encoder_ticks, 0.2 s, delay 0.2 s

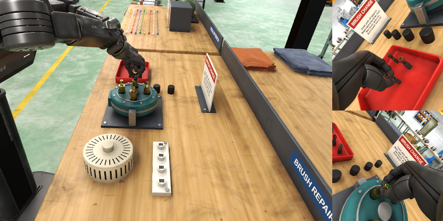R joints 109 5 -110 97 69 -44 70, 487 154 1017, 1 10 -100, 78 62 7, 2, tips 12 32 104, 20 49 105, 6 45 105, -9 35 51, -18 33 46. L joints 111 108 -124 127 65 -44 17, 391 400 931, 5 -1 -100, -98 17 -5, 3, tips 13 -32 104, 20 -49 105, 6 -46 106, -8 -35 52, -18 -34 47. Torso joints 728. Base. Camera 731 -655 1435, -12 82 -56, 98 19 7
3285,2103,793,3147,2828,1544,2848,2,12,32,104,20,49,105,6,45,105,-9,35,51,-18,33,46,3315,3279,633,3495,2790,1548,2241,3,13,-32,104,20,-49,105,6,-46,106,-8,-35,52,-18,-34,47,728,0,0,2048

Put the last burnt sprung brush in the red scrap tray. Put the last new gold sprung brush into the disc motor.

3273,2102,787,3149,2807,1547,2861,0,13,33,104,19,48,105,6,44,105,-9,35,51,-18,33,46,3311,3278,625,3493,2781,1558,2245,4,13,-31,104,20,-50,105,6,-47,106,-8,-35,51,-18,-34,46,728,0,0,2048
